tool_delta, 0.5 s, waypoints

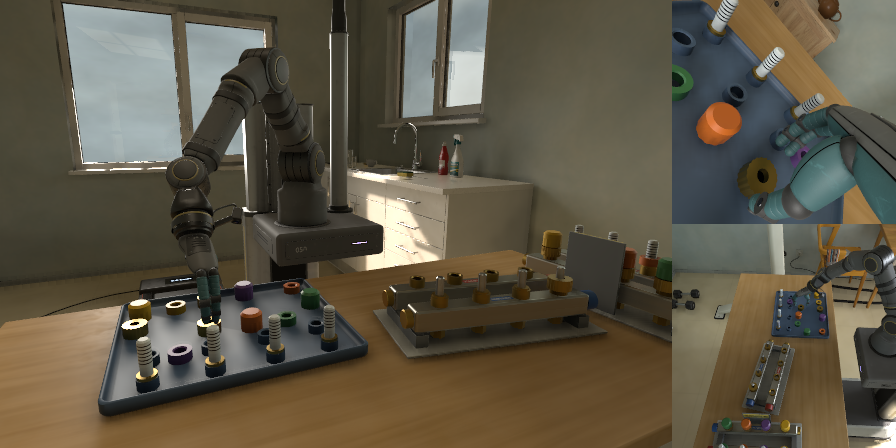R -197 258 573, 0 100 0, 36 0 -93, 50, tips 12 8 104, 20 71 106, 6 70 105. Base. Camera 307, 0 21 98, 100 0 0

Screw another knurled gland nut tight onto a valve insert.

R499499508500500500499t500500500i500500500m500500500 B500500500
